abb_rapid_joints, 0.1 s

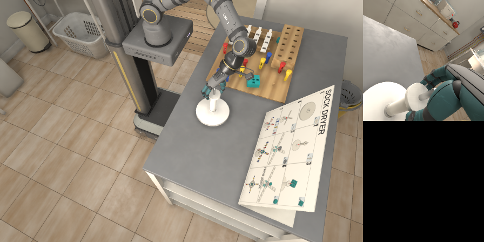R joints -11 55 -56 74 7 76 100, 453 -267 989, 0 0 -100, -70 -71 0, 49, tips 11 8 104, 18 71 105, 3 70 105. Torso joints 587. Base. Camera 595 -787 1717, -26 43 -87, 91 40 -7
MoveAbsJ [-11.3,54.8,-56.0,74.3,6.9,76.3,99.8], vmax, fine, tool0;
g_MoveTo 49.3;
Set_thumb [11.2,8.3,104.2];
Set_index [17.7,70.6,105.2];
Set_middle [2.8,69.8,105.4];
Set_torso [586.5];
Set_base [0.0,0.0,0.0];

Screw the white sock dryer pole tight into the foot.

MoveAbsJ [-19.1,43.6,-56.0,92.5,-1.6,52.1,81.4], vmax, fine, tool0;
g_MoveTo 58.8;
Set_thumb [11.3,1.3,104.1];
Set_index [17.7,76.6,105.2];
Set_middle [2.8,75.8,105.4];
Set_base [0.0,-0.1,0.0];
